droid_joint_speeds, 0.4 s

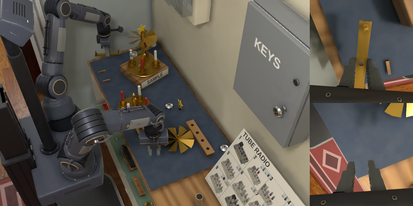R joints 38 13 41 119 -34 57 -47, 361 -259 136, 0 0 -100, 94 -35 0, 22. L joints 28 25 -10 91 -15 53 -49, 404 493 89, 0 0 -100, -33 -95 0, 18. Torso joints 499. Base. Camera 34 -1103 1386, 26 64 -73, 92 -40 -3

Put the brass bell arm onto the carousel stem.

[0.00, 0.00, 0.00, 0.00, 0.00, 0.00, 0.00, 0.80, -0.34, -0.35, 0.16, 0.49, -0.23, 0.00, -0.07, 0.91, 0.000, 0.000, 0.000, 0.000]
